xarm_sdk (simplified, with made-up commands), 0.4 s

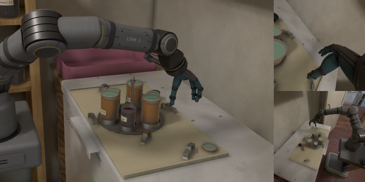R 596 -110 139, -1 0 -100, 99 13 -1, 73, tips 13 -3 105, 18 82 105, 3 82 105. Base. Camera 71 -927 562, 38 84 -39, 92 -39 5
arm.set_servo_cartesian([595.6, -109.8, 138.6, -179.6, -0.1, 97.6])
arm.set_gripper_position(766)
arm.move_thumb(12.9, -3.4, 104.5)
arm.move_index(17.6, 81.7, 105.3)
arm.move_middle(3.1, 81.9, 105.4)
base.move(0.0, 0.0, 0.0)

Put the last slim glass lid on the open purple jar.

arm.set_servo_cartesian([637.4, -188.2, 85.9, -180.1, 0.0, 96.4])
arm.set_gripper_position(769)
arm.move_thumb(13.0, -3.3, 104.5)
arm.move_index(17.6, 81.2, 105.3)
arm.move_middle(3.1, 82.2, 105.4)
base.move(0.0, -0.1, 0.0)
